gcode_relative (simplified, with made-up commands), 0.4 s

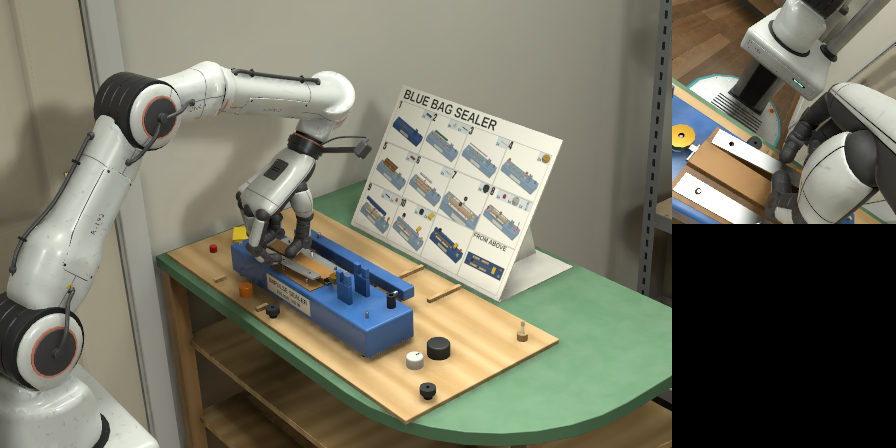R 550 101 86, -1 0 -100, -100 -3 1, 3, tips 24 48 156, 26 81 157, 9 63 91, -15 60 82, -31 59 74. Base. Camera -321 -1293 960, 52 73 -44, 80 -60 -5

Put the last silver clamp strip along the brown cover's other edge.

G91 G1 X0.2 Y-0.1 Z-4.0 A0.0 B0.0 C0.0 S0.0
